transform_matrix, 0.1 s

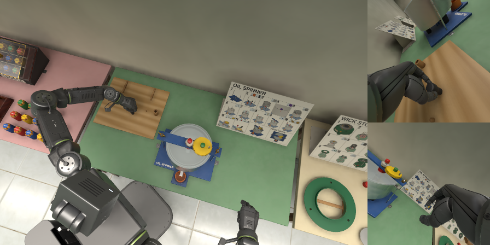R 423 -330 1148, 29 17 -94, 81 47 34, 15, tips 12 20 104, 13 59 106, 5 37 62, -8 34 55, -18 33 50. L 424 399 850, 0 1 -100, -64 77 0, 10, tips 13 -22 104, 13 -52 105, 6 -37 58, -8 -34 52, -17 -33 47. Base. Camera 241 -163 2055, 27 24 -93, 72 -69 3
right matrix: -0.500 0.815 0.293 0.423 0.866 0.470 0.172 -0.330 0.002 0.339 -0.941 1.148; gripper: 0.015; thumb: 0.012 0.020 0.104; index: 0.013 0.059 0.106; middle: 0.005 0.037 0.062; ring: -0.008 0.034 0.055; little: -0.018 0.033 0.050
left matrix: -0.769 -0.639 0.005 0.424 -0.639 0.770 0.009 0.399 -0.009 0.003 -1.000 0.850; gripper: 0.010; thumb: 0.013 -0.022 0.104; index: 0.013 -0.052 0.105; middle: 0.006 -0.037 0.058; ring: -0.008 -0.034 0.052; little: -0.017 -0.033 0.047
base: 0.000 0.000 0.000

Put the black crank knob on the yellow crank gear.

right matrix: -0.500 0.815 0.293 0.423 0.866 0.470 0.172 -0.330 0.003 0.340 -0.940 1.149; index: 0.013 0.059 0.105; little: -0.018 0.033 0.049
left matrix: -0.770 -0.638 0.005 0.425 -0.638 0.770 0.008 0.396 -0.009 0.003 -1.000 0.891; gripper: 0.000; thumb: 0.014 -0.041 0.098; index: 0.016 -0.034 0.098; middle: 0.006 -0.037 0.056; little: -0.017 -0.033 0.046
